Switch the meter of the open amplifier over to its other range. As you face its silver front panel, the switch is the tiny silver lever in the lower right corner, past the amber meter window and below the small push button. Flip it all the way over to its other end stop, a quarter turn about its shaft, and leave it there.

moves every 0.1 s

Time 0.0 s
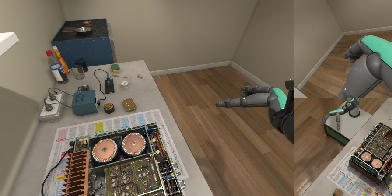C542 R571578340456555571586503551119t521486652i530630654m506630655

hold
Rt509505502i500504498m500501500
Rt546532501i502518492m500511498
Rt571569484i504529484m500528494
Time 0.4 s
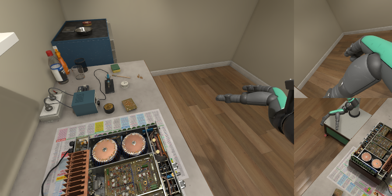C542 R571578340456555571586503551115t554505655i531642648m506638654

Rt560598459i506534476m500542485
Rt511604443i506531473m501543476
Rt478574455i504520481m501523484
Rt477535479i501506494m500512489
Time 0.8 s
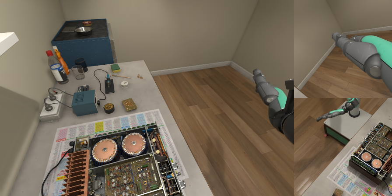C542 R571578340456555571586503551039t583620596i537676622m506684632

Rt488509496i498494506m500502498
Rt497490509i492470524m499476516
Rt490473515i488432533m499410521
Rt478457512i490409524m501379479
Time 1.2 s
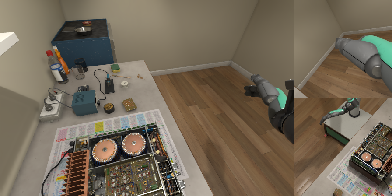C542 R571578340456555571586503551000t569606608i526625655m505619654

Rt463448498i498419506m503407444
Rt468458494i502454496m502462447
Rt480476492i501482496
Rt489494492i500495498m501499493
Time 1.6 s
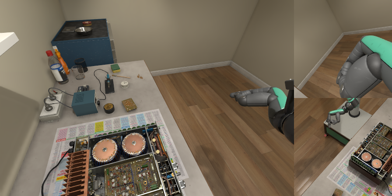C542 R571578340456555571586503551000t534557604i525564655m508554595

Rt496498497i501494498
R497503499500497501500t498498498i501497499
R493509499500493502500t498498499i500503501
R490515498500489502500i499502501
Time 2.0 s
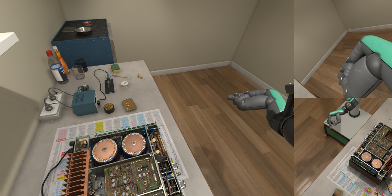C542 R569580340450554567582505557000t531555600i526562654m509554593

R486519497499486503500i500498499
R485522496499484504500i500497499
R485522496500483504500
R485523496500483504500i500499500
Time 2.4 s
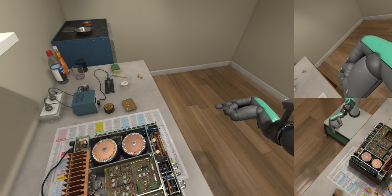C542 R561590338433552553566509575000t530555600i526560654m509554593

R486524496499483504500i500499500
R485524496499483505500i500498499
R485523497500483505500i500499500
R485523497500483504500
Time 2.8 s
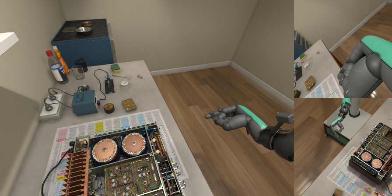C542 R554599336420548535547513588000t530555600i526559653m509554593

R485523497499483504500i500498499
R484523497499483504500i500499500
R483522498500483504500i500498500
R482521498500483504500
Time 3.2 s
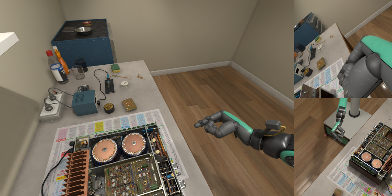C542 R545611333410543510518516597000t530555600i526560654m509554593

R481521499499483504500i500501500
R480520500499483504500
R478518500500483504500
R478515501500485504500
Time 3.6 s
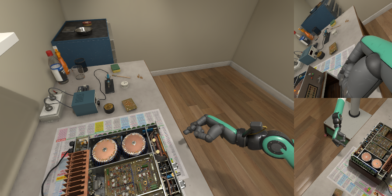C542 R536619331408538486492517598000t530554600i526560654m509554593

R479512502499486503500
R481509502499488502500
R484505502500490502500
R490502501500494502500
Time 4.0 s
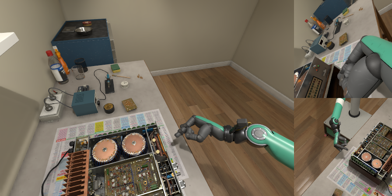C542 R529623331410534472476517596000t530554600i526560654m509554593

hold
hold
R499501501
R490501500
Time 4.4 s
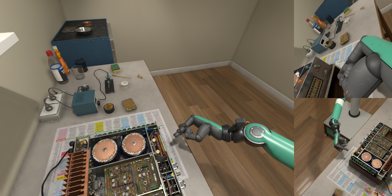C542 R527623331411533470475517595000t530554600i526560654m509554593

R481501499
R475501499
R474502498
R477501498
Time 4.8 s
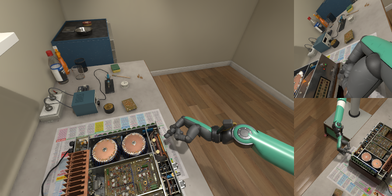C542 R516624331411533470475517595000t530554600i526560654m509554593

R483501497
R489500497
R493499499
R496499500
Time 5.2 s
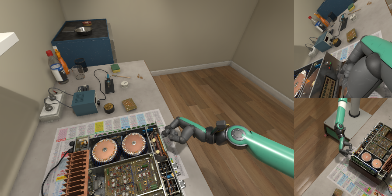C542 R512624330411533470475517595000t530554600i526559654m509554593

R498498500
R499495499
R499493499i500502501
R499492500
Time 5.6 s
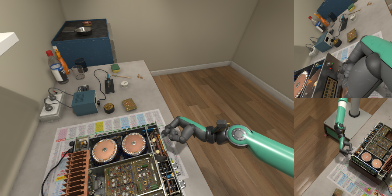C542 R512622330411534470475518595000t530554600i526560654m509554593

R498492501500499500500i500501500
R498493503
R497493505
R497495506
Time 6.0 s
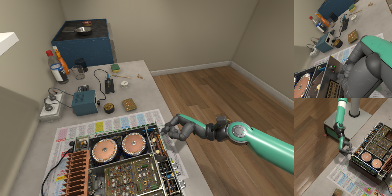C542 R511620331411534470474518595000t530554600i526559653m509554593

R498497506i499502501
R498498504i499503501
hold
hold
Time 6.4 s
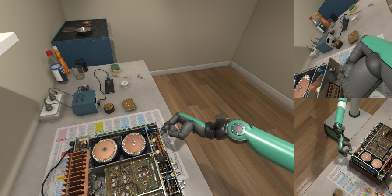C542 R511620332411534469474518595000t530554600i526557653m509554593

R503499500
R510499498i499505502
R523501497i499504501
R535503496i500499500
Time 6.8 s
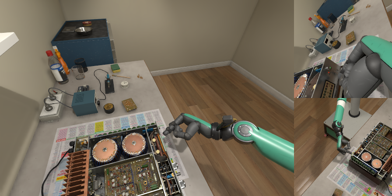C542 R519620331411534470474518595000t530555600i526561654m509554593

R541503495
R542503495i500499500
R532502497i500499500
R519501499
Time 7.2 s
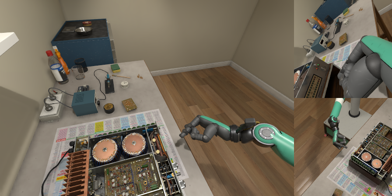C542 R533621330411534470475517595000t530555600i526561654m509554593

R508500499
hold
Ri500499500
hold
Ri500499500
Rt499500509i499509503m500500505
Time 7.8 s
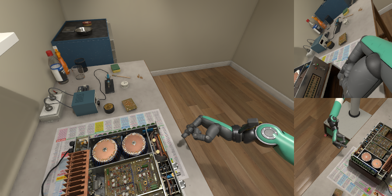C542 R535621329411534470474518595000t530555600i526560654m509554593

Rt497491534i498530505m499504524
Rt494462550i500551503m497531550
Rt493440540i503549499m497558551
Rt495444517i506538495m499567532
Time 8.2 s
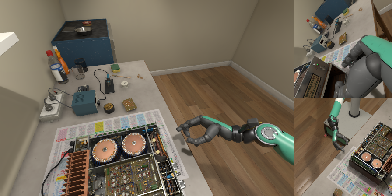C542 R535621329411534470474518595033t525533646i524601659m506571635

Rt498469501i505520495m500538511
Rt499487497m500521500
Rm500509499
hold
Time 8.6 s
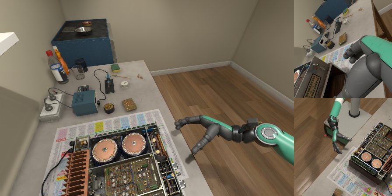C542 R535621329411534470474518595119t522488652i530629653m506628654

Ri500501500
hold
hold
hold
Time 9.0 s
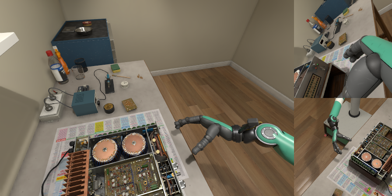C542 R535621329411534470474518595119t521487652i530630653m506630654

hold
hold
hold
hold
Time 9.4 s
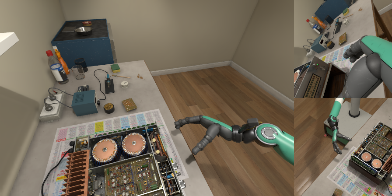C542 R535621329411534470474518595119t521487652i530630653m506630654

done
